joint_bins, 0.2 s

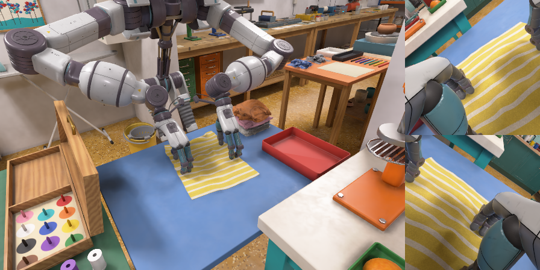R joints 96 67 -106 121 27 -56 83, 618 -294 20, 1 0 -100, 100 -7 1, 74, tips 21 11 153, 30 105 155, 6 105 154. L joints 83 24 -88 107 26 -78 77, 648 -98 21, 0 0 -100, -98 18 0, 83, tips 21 -6 153, 30 -110 155, 6 -110 154. Torso joints 486. Base. Camera 1302 -621 585, -73 46 -51, 55 83 -5

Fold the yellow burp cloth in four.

128 128 128 128 128 128 128 150 128 132 128 128 127 128 128 126 128 128 128 128 128 128 128 128 168 128 125 128 128 129 128 128 129 128 128 128 128 128
